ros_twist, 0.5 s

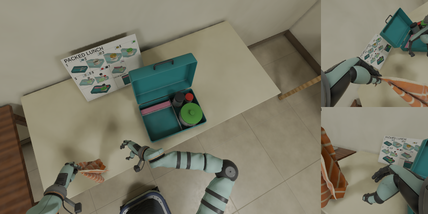R 531 -134 959, -2 64 -77, 100 3 0, 45, tips 12 11 105, 17 68 106, 4 68 105. L 540 44 1096, 16 -8 -98, -89 41 -18, 0, tips 12 -36 106, 21 -41 105, 4 -39 106. Base. Camera 426 -231 1823, 27 -18 -95, -44 -90 5

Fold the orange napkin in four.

right_twist: {linear: {x: -0.029, y: 0.048, z: -0.012}, angular: {x: 0.01, y: 0.00, z: -0.28}}
right_gripper: {position: 0.034}
right_thumb: {thumb_x: 0.000, thumb_y: 0.011, thumb_z: 0.001}
right_index: {index_x: 0.000, index_y: -0.010, index_z: 0.000}
right_middle: {middle_x: 0.001, middle_y: -0.009, middle_z: 0.000}
left_twist: {linear: {x: 0.000, y: 0.000, z: 0.000}, angular: {x: 0.00, y: 0.00, z: 0.00}}
left_gripper: {position: 0.000}
left_thumb: {thumb_x: 0.000, thumb_y: 0.000, thumb_z: 0.000}
left_index: {index_x: 0.000, index_y: 0.000, index_z: 0.000}
left_middle: {middle_x: 0.000, middle_y: 0.000, middle_z: 0.000}
cmd_vel: {linear: {x: 0.000, y: 0.000}, angular: {z: 0.000}}
